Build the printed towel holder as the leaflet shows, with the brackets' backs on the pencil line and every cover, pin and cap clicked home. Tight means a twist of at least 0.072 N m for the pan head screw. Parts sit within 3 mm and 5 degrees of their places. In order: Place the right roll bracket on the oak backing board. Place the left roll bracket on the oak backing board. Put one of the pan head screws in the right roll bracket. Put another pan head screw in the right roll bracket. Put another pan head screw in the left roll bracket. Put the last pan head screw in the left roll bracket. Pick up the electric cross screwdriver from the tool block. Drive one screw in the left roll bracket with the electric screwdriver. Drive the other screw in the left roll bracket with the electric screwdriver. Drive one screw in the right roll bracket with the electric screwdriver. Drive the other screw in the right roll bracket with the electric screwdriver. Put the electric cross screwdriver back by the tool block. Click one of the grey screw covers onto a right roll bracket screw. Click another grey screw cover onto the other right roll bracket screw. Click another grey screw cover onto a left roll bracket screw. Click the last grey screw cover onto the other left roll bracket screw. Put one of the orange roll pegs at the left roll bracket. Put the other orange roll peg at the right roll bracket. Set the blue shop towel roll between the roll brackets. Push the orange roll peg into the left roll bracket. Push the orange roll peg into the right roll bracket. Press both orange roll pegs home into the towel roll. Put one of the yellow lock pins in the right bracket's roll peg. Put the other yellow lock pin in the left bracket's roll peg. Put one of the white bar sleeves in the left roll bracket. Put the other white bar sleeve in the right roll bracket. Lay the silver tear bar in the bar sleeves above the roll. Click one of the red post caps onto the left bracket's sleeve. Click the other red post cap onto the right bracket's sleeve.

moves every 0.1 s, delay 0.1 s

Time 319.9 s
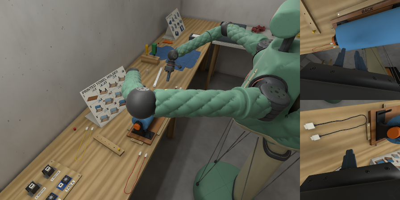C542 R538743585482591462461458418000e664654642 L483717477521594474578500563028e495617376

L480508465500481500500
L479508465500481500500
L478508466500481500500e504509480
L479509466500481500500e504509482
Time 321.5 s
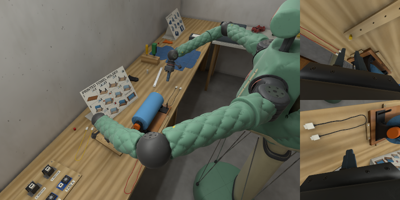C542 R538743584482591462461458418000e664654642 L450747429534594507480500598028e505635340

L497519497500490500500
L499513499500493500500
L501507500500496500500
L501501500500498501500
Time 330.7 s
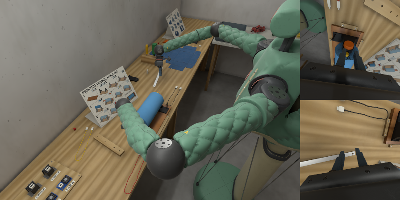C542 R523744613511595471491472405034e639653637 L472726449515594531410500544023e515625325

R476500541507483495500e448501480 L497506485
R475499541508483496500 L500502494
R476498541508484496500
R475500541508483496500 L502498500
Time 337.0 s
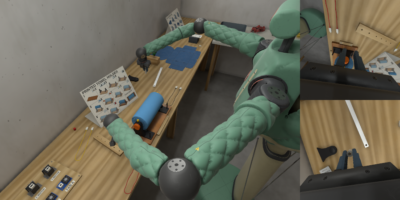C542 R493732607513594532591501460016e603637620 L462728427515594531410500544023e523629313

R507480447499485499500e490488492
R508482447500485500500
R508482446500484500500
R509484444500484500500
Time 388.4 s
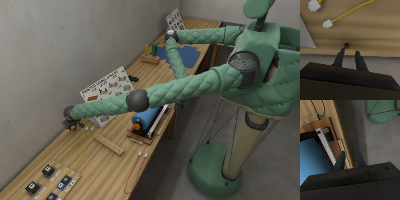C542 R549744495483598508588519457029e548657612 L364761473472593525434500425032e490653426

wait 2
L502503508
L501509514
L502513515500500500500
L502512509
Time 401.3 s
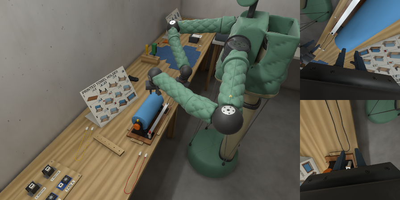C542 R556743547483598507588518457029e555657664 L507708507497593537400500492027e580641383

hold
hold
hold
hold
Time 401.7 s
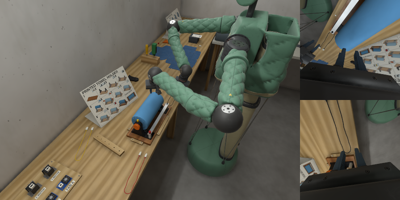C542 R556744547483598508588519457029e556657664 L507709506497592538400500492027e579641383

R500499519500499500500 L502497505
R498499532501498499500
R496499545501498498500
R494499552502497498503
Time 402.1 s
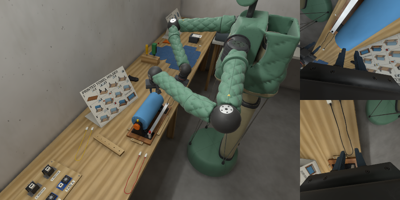C542 R555744556484598508589518458029e560655675 L507708508497593537400500493027e579641384

R494498556502497498500
R494498558502497498500e524481546
R494499558502497498500
R494498558503496498500
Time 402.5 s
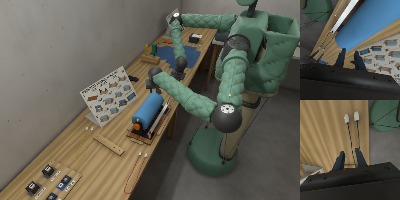C542 R552744580486599510591516463032e570647695 L507708507497593538400500492027e580641383

R495498557502496498500
R494498558502497498500
R494498559503497498500e531485536
R494498558503497498500e530483532
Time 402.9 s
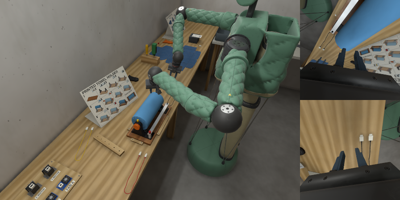C542 R549743604489599512594514468032e584641713 L507708507497593538400500492027e580641383

R495498557502497498500e531483529
R494498558502497498500e533485530
R494498557503497498500
R494497559503497498500
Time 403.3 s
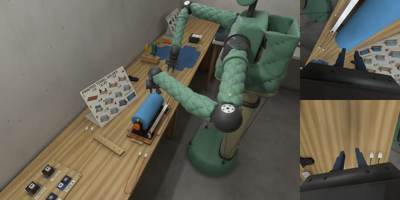C542 R547743628491598515595513473032e599634726 L507708507497593538400500492027e580641383

R495498558503496498500
R494498558502496498500e530489520
R494498558503497498500
R495498557503497499500
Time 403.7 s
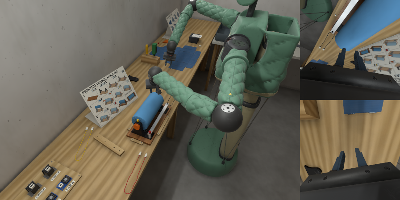C542 R544743653494598518597510478032e613629735 L507708507497593538400500492027e580640383

R495499557503497499500
R494498558502497499500e525495512
R494498559503497498500e523493511
R494498559503496498500e520495509
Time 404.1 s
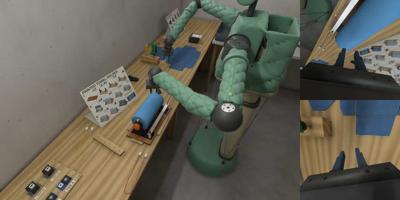C542 R541743677495598521598509483032e626627742 L507708507497593537400500492027e580642383

R494498559503496498500e518499508
R494500559503497499500e522514510
R494500558503497499500e521516509
R495500559503497499500e515509506
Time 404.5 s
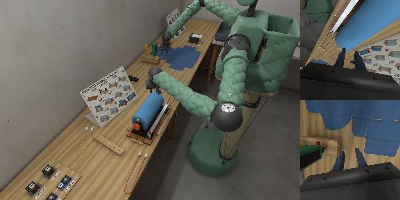C542 R538743701496597525599507488032e637630746 L507708507497593538400500492027e580641383

R494498558503497499500e511500504
R493499559503496499500
R494500558503496499500
R494499558503497499500
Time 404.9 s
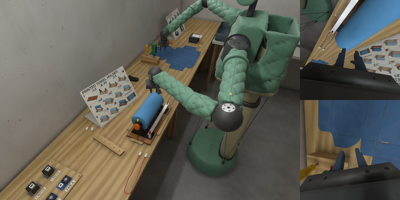C542 R535743726497596528600505494032e643630748 L507708507497593537400500492027e580641383

R494500557503497499500
R494501559503497499500e496503499
R494501558503497499500e492504498
R494501557503497499500e490504497
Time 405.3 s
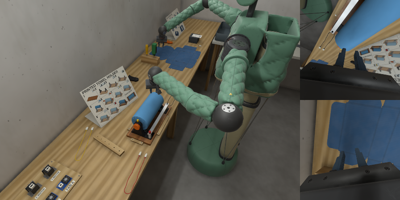C542 R532743750498595532600503498032e644630749 L507708507497593538400500492027e580641383

R494503557503496499500 Le492501504
R494502558503496499500
R493502557503497499500
R494506557503497499500
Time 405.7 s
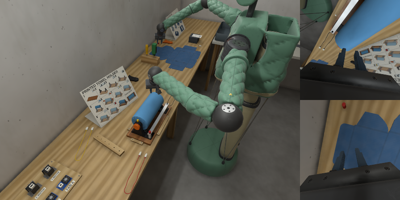C542 R529745774498594535600501504032e641632748 L507708507497593538400500492027e580641383

R493506558
R493507557501499500500
R493509554
R494512550
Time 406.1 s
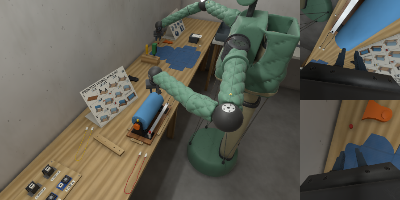C542 R526748799498593537600499506032e635640746 L507708507497593537400500492027e580641383

R495514541501500501500
R495515532
R496512521
R498509513
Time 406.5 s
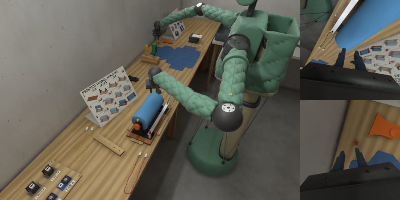C542 R523754815498593537600500506032e627649742 L507708507497593537400500492027e581641383

R501504505
R501500501
hold
hold
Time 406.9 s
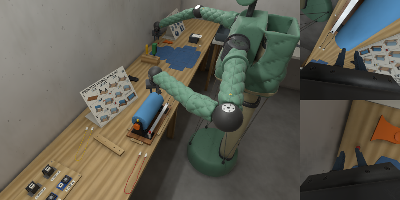C542 R523756818498593537600500506032e626651741 L507708507497593537400500492027e581641383

hold
hold
hold
R501499499
hold
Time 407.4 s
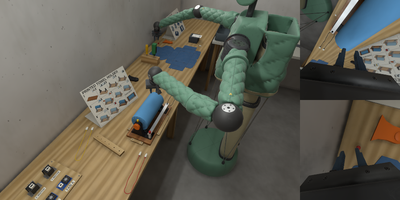C542 R523756817498593537600500506032e625651741 L507708507497593537400500492027e581641383

hold
hold
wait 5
R508506502
R514513505
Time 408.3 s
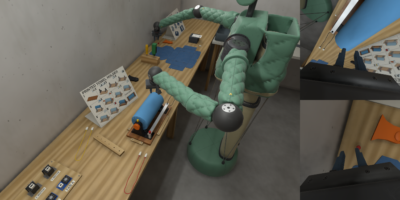C542 R523757817498593538600500506032e626651741 L507708507497593537400500492027e581641383

R518518506500499500500
R517517506
R513515504
R509514502
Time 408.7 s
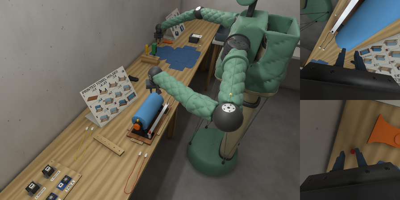C542 R529765820497593537600500507032e629655742 L507708507497593537400500492027e581641383

R505512500
R502508500
R501504499
hold
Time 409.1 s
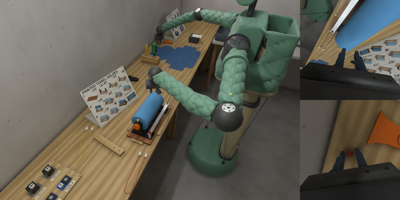C542 R530769820497593537600500507032e628658741 L507708507497593537400500492027e580641383

hold
R501498500500500500468
hold
hold
hold
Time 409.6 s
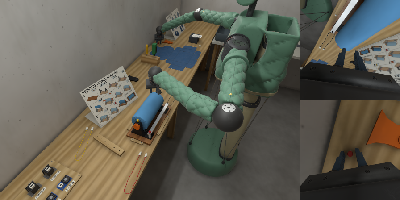C542 R530769820497593537600500507020e628658741 L507708507497593537400500492027e580641383

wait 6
R502498499
hold
R502498500
R502498500
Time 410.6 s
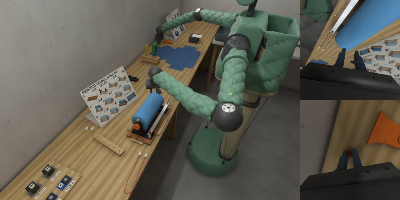C542 R530769820497593537600500507016e628658741 L507708507497593537400500492027e580641383

hold
R502497499
R502490495
R503481488
R503474474500499500500e509475506
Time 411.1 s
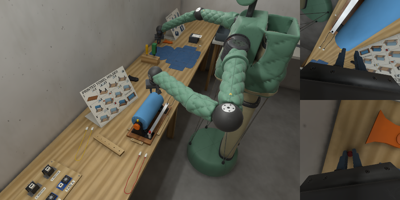C542 R531766818497593538600500507016e631654743 L507708507497593537400500492027e581641383

R504472461500497500500e514470508
R504474451500494500500e518473508
R504479448499492500500
R502482446499489499500e517491506
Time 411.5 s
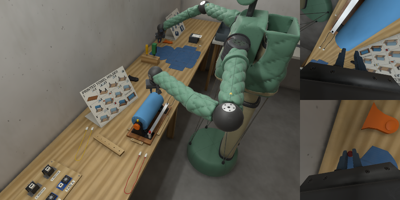C542 R531756799494592538599501515016e641641748 L507708507497593538400500492027e580640383

R502484444499488499500e519499506
R502484444500488500500e515498504 Le492500502
R502484444500488500500e510493503
R501484445499488500500e504492501
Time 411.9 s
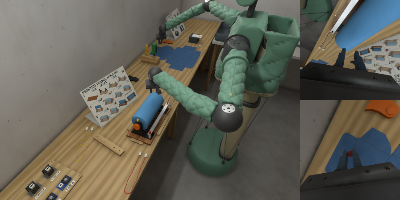C542 R532749776488592537595500531016e650637750 L507708507497593537400500492027e580641383

R502487443499488500500e500493500
R502487444500488500500
R502488444500488500500
R502489444499488499500
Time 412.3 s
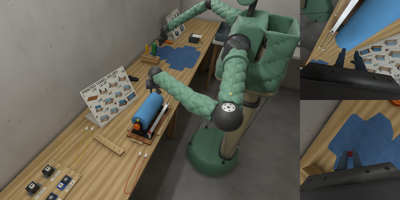C542 R532744753482592534588500547016e653634751 L507708507497593538400500492027e580641383

R501489442499488499500
R501489445500488500500e488495497
R501489444500488500500e488494497
R502489445499488500500e485494496
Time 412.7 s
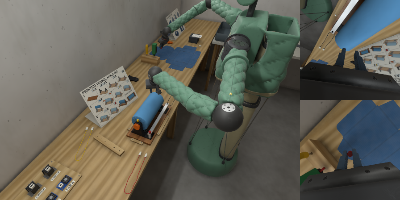C542 R532740729477592530578499562016e651631751 L507708507497593537400500492027e580641383

R502490443499488500500
R501489443500488500500
R502492443500488500500
R502490443499488500500e477497493
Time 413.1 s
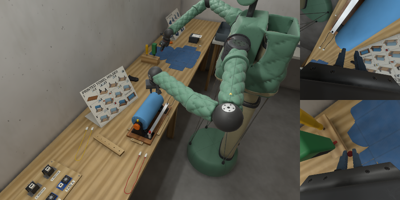C542 R532736705472592526566499575016e646630749 L507708507497593538400500492027e580641383

R502491444499488500500e473494491
R502491443500488500500
R502491443500488500500
R502492444500488500500
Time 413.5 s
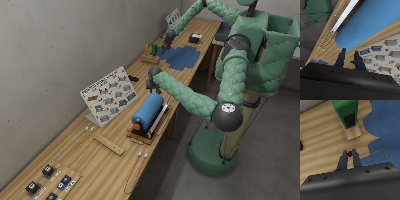C542 R532733681468593520553499585016e636628746 L507708507497593538400500492027e580641383

R502492442499488500500
R502493443499488500500e464497484
R502493443500488500500e461497481
R502493442500488500500e460496480
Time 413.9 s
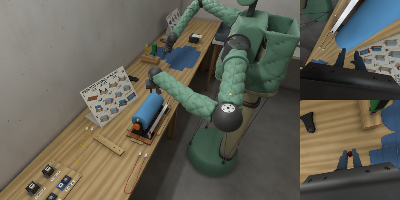C542 R532730656465593514537499593016e622626740 L507708507497593537400500492027e580641383

R502493443500488500500
R502493443500488500500
R503495443499488500500
R503494442499488500500e459500471
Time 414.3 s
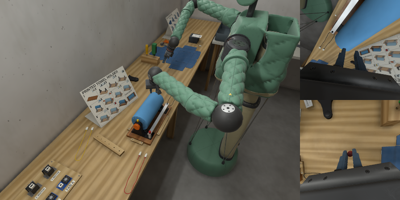C542 R532728632463593508520499598016e606626730 L507708507497593537400500492027e580641383

R502495443499488500500e459499469
R502496443500488500500
R503496443500488500500
R503496443500488500500
